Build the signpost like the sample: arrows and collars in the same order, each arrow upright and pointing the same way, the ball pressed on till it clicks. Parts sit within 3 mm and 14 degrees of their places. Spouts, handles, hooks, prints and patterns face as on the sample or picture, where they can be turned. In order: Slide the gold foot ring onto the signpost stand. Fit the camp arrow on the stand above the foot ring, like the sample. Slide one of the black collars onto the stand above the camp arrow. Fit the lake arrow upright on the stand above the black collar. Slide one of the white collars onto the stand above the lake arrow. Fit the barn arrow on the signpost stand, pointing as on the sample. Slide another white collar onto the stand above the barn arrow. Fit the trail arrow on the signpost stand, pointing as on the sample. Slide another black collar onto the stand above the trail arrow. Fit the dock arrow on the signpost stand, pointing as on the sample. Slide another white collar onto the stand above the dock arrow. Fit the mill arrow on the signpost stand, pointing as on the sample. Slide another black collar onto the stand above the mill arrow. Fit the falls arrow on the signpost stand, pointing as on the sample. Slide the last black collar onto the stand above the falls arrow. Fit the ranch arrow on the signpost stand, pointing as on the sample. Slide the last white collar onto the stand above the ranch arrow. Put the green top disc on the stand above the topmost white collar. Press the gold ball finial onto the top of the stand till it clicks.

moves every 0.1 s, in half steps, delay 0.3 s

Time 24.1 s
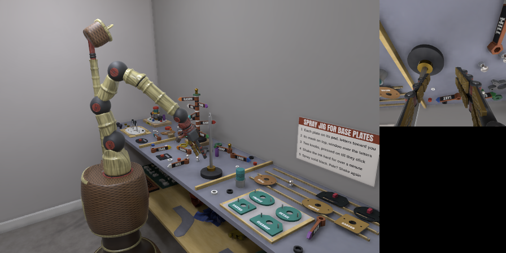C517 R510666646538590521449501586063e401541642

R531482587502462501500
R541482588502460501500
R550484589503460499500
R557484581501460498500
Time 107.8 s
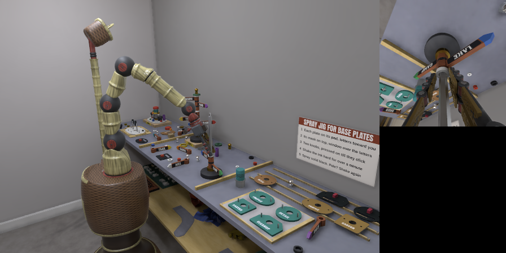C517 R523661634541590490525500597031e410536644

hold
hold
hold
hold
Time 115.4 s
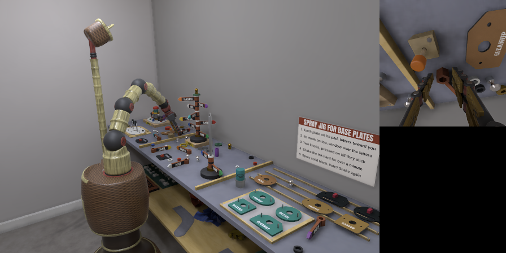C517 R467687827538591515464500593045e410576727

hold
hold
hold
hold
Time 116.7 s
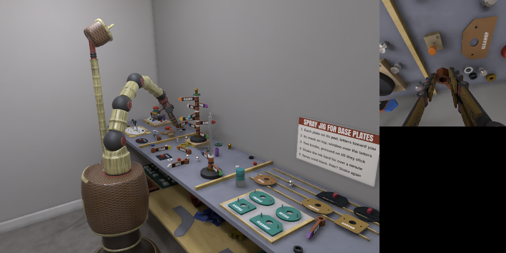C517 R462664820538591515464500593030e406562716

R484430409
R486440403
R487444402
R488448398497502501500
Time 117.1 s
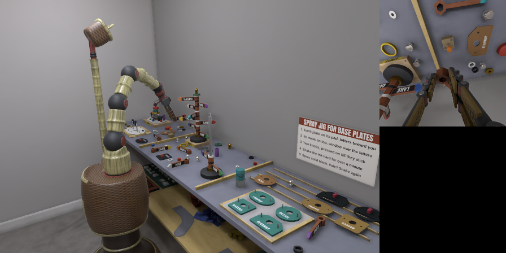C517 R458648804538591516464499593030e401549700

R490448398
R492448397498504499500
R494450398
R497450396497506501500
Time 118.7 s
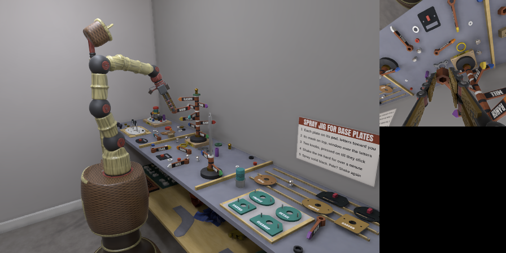C517 R468613721540592504493499600030e377532638

R575484414498534499500
R570478411499532497500
R567474408499528497500
R561470406499526497500
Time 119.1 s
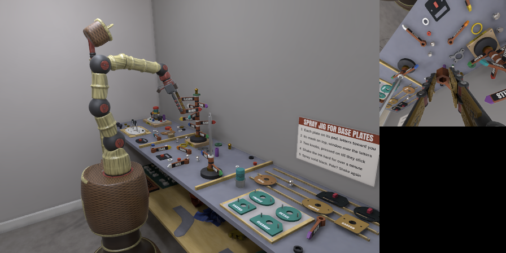C517 R482611706539592494516500599030e378532640

R559466405499524497500
R555466406499522497500
R553464403498522499500
R551462403498520499500
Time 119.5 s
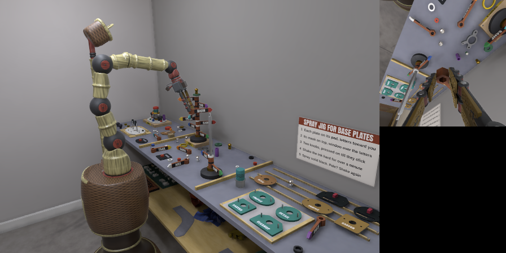C517 R497605685537592486536499593030e381532643

R549460402498518499500
R546460401498516499500
R545458403499516497500
R543458402497516497500
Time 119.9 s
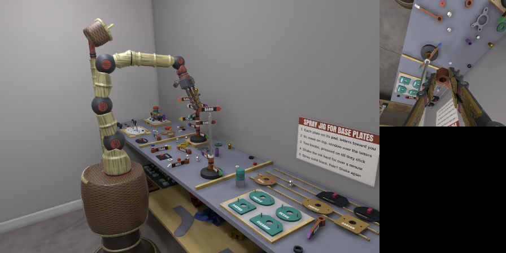C517 R508598665535592481549499587030e385531645

R540458406496514499500
R534462418498512499500
R527472433498510499500
R516488455
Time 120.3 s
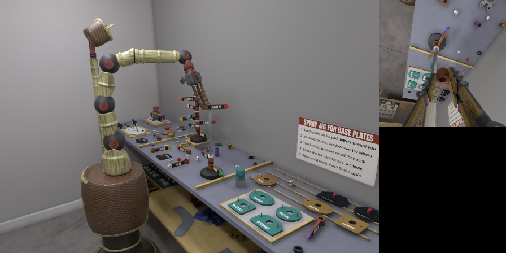C517 R516590646533592477558500582030e391531646

R507502477
R500502492499502497500
hold
hold
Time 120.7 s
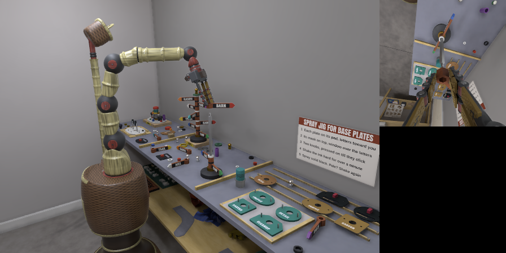C517 R521587636532592475561500579030e395531646

hold
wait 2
R498498499
hold
hold
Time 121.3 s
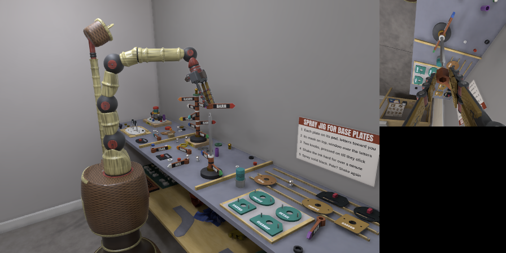C517 R521587636532591475562500578030e395531646

hold
R496512499
R496526499
R498532499
R498530499
R498532499
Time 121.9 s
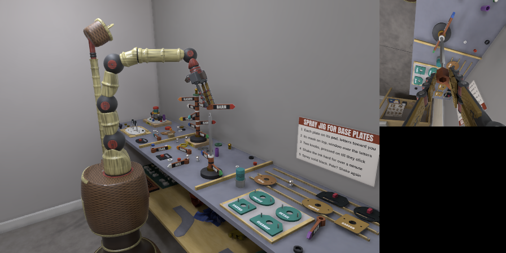C517 R521591636532591475562500578030e394532646

R496532499
R496530499
R498532499
R498546499
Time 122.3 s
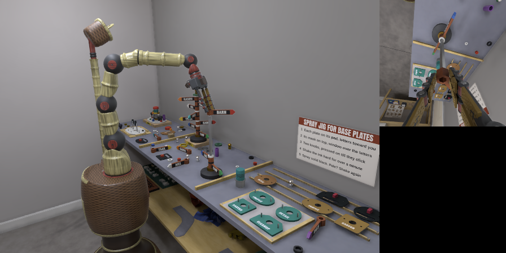C517 R521598636532591475562500578030e394532646

R498564499
R496580499
R496588499
R496592499
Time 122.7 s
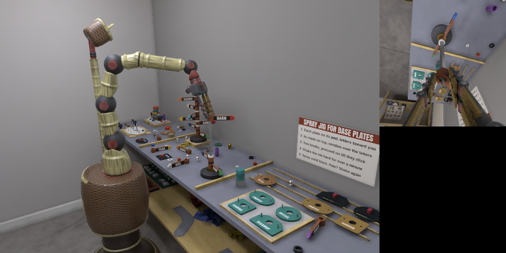C517 R521606636532591475562500578030e395532646

R498592499
R498592499
R498594499
R498590499
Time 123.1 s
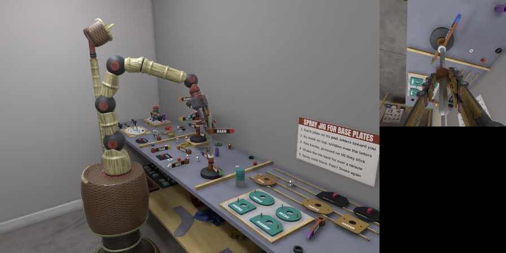C517 R521628636532591475562500578030e399534646

R496582499
R496564499
R496548499e530506503
R498530499e525504501
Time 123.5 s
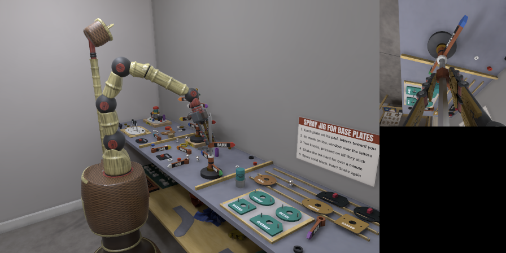C517 R521648636532591475562500578030e406537647

R498520499500500500514e518504502
Re513504500
R498498499
hold
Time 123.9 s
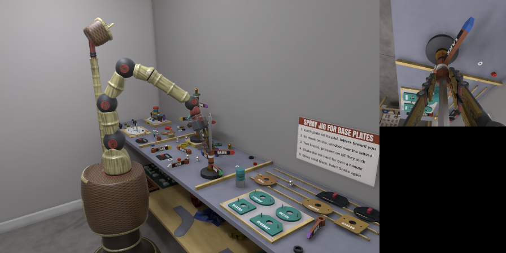C517 R521656636532591475562500578030e410538647

hold
hold
hold
hold
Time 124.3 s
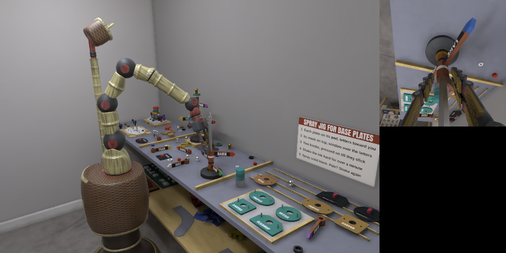C517 R521657636532591475562500578045e410538647

R487486507
R475474519
R458458541500496500500
R444452560500490500500
R438458577502484501500
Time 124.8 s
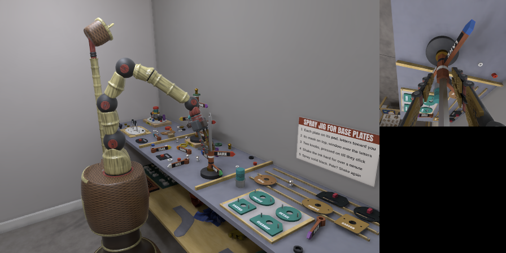C517 R520655637532591475562500578045e409538647

R440474590502480501503
R448496599499474502500
R455514603499468502500
R461524603502464501500
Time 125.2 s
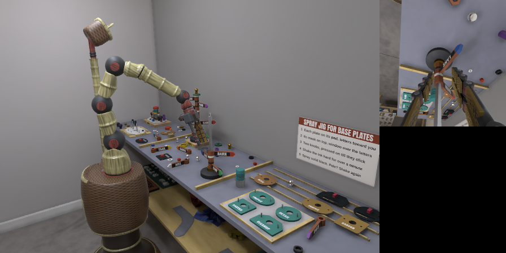C517 R507646654535591478554500584045e393534647

R461526603504464501500
R460526603502464501500
R457524604502464501500
R455524603501464503500
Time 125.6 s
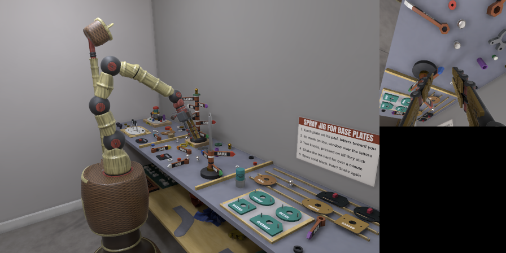C517 R498651676539591486532500595048e389535648

R455522603503464503500
R453520603504464501500
R451518602502466501500
R449516602502466501500
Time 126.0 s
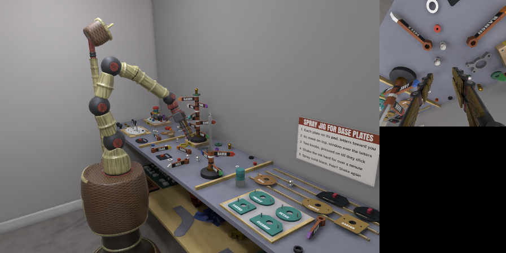C517 R491655695541591495510501599048e390535649

R447514601502466501500
R444510600502468501500
R440506599504470501500
R439500596503472503500
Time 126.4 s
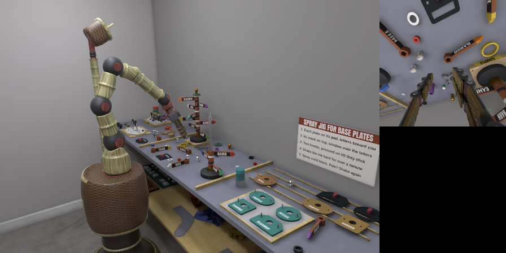C517 R480659719541591506483501599048e392536654

R439498596501472503500
R444496600502470501500
R449494603502468501500
R460494607502466501500
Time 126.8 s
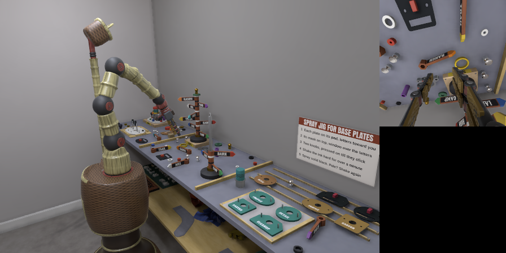C517 R467660740539591514464501593048e393537660

R472494611502466501500
R481494614504464501500
R489494614503462503500
R498494613502460501500
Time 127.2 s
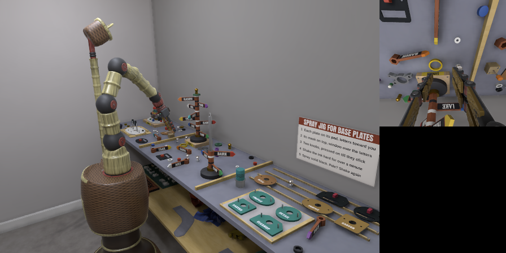C517 R459659763535591523443501582048e395538669

R505494613502460501500
R508494614502460501500
R515494614502460501500
R519494613504460499500
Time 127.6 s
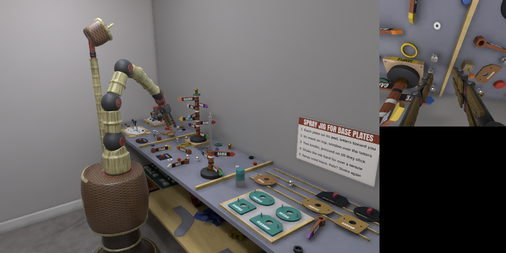C517 R458659787527591531423501563048e401542683

R522496612504460499500
R524494610504460499500
R525498608502460501500
R525504608502460501500
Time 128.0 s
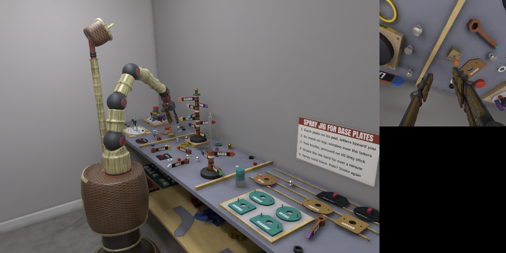C517 R462658811516591538408500539048e409550699

R525516606504462499500
R523538595504468499500
R517560581503476499500
R509568557503484499500
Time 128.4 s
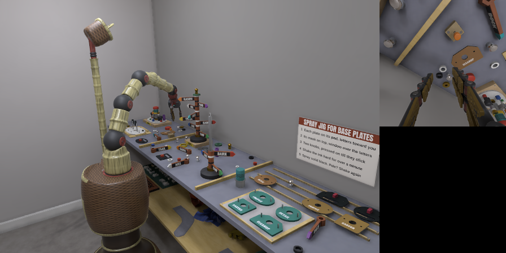C517 R466659831506591541401500515048e416561712

R504564535504492499500
R502544515
R500526506
R499510502
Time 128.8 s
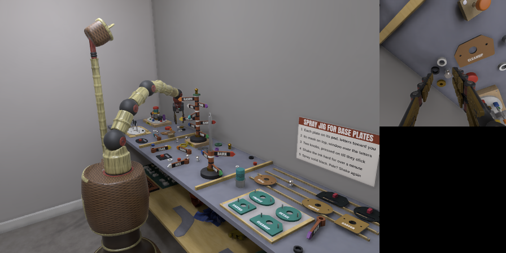C517 R470673848499591542400500499048e424581728

R498502499500498500500
hold
hold
hold
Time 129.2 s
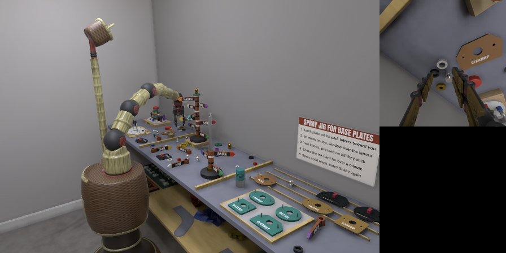C517 R470677849499591542400500498048e425583729

hold
R499496496
hold
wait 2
R499502497500496500500
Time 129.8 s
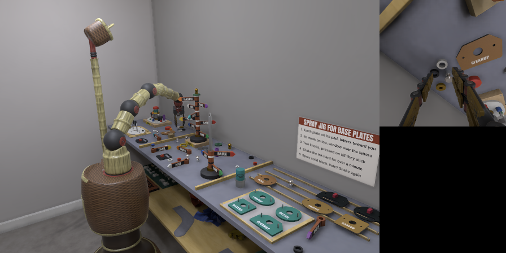C517 R470677849499591542400500498048e425584729

R500510500500492500500
R501526504500486500500
R500538506500482500500
R500540508502486501500
R498534506502492501500
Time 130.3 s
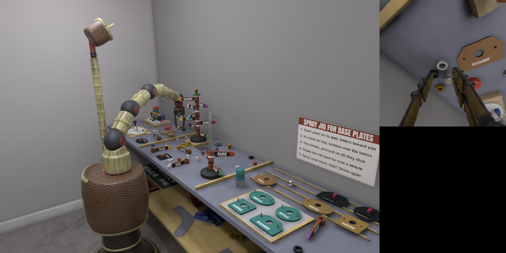C517 R470680849496591542400500492048e426587730

R497522501
R496512499
R498502499
hold
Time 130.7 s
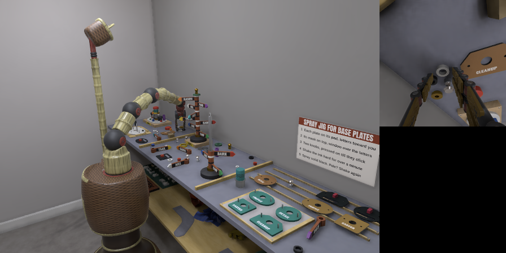C517 R470688851493591542401499485048e428593733

hold
R499498497501500498478
hold
hold
hold
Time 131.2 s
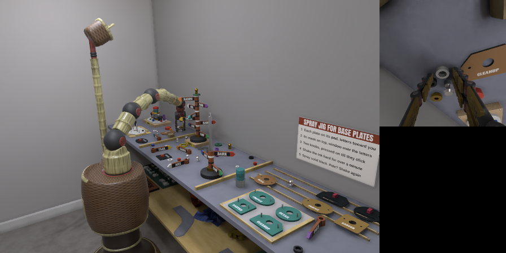C517 R470689852493591542401499485048e428593733

hold
hold
hold
hold
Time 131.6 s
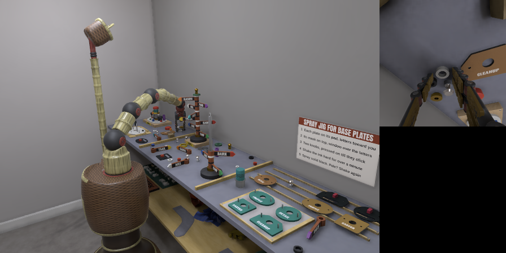C517 R470689852494591542401500485043e428593733

hold
hold
R500482494
R500460487
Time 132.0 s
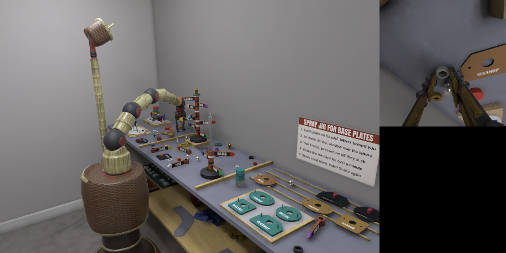C517 R470689852494590542401500485032e428593733

R498426479500502500500
R496402467
R491392455500504500500
R486400443500506500500
R478414428497508501500
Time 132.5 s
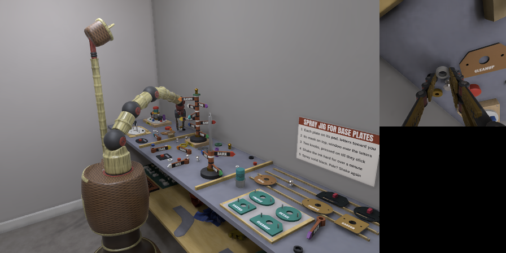C517 R470679849494590542401500486032e426584728

R469428417497512501500
R462444406497516501500
R458458399498516499500
R461466396498518499500
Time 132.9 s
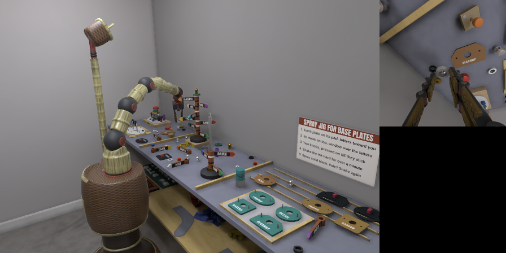C517 R467660836496590543400500491032e420565715

R466468395497520501500
R471468392497520501500
R478466390497520501500
R487466389497520501500
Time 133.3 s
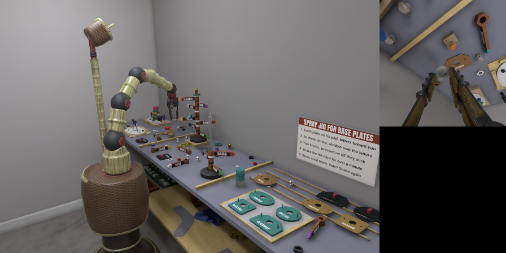C517 R459652815502590543400501504032e410549696

R493464389497520501500
R499464389497522501500
R507464391497522501500
R513464391498522499500
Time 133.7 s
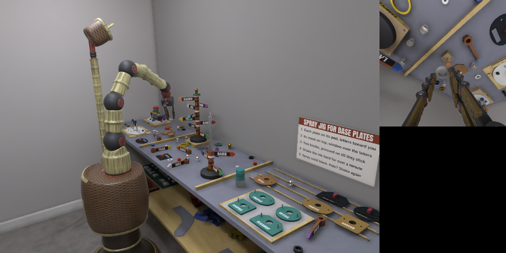C517 R455645793508590543402500519032e401540677

R519462393498524499500
R525460393498524499500
R531462394497522501500
R535462396497522501500
